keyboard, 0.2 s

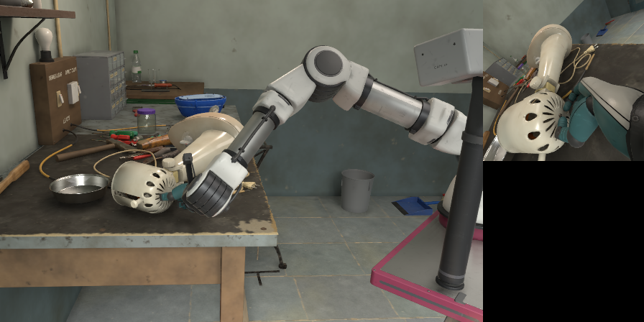R -169 408 983, -83 36 43, 53 23 82, 6, tips 18 32 107, 18 62 108, 7 44 73, -10 40 66. Camera 457, 1 30 95, 100 -3 0

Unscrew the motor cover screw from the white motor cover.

> a2 r1 s1 k11 e2 j11
